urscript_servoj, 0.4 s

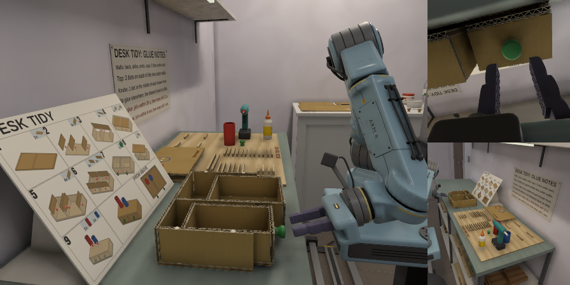R joints -55 38 33 116 -133 104 -67, 329 459 919, 95 6 -29, -6 100 1, 32. Torso joints 405. Base. Camera 381 976 1205, 18 -95 -26, -98 -18 -3
servoj([-0.9522, 0.6614, 0.5797, 2.0173, -2.3278, 1.8166, -1.1658])
rq_move(143)
set_torso([0.405])
set_base([0.000, 0.000, 0.0000])

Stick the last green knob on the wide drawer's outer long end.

servoj([-0.7418, 0.5086, 0.7715, 2.0754, -2.1511, 1.6804, -1.0657])
set_base([0.000, 0.000, -0.0001])
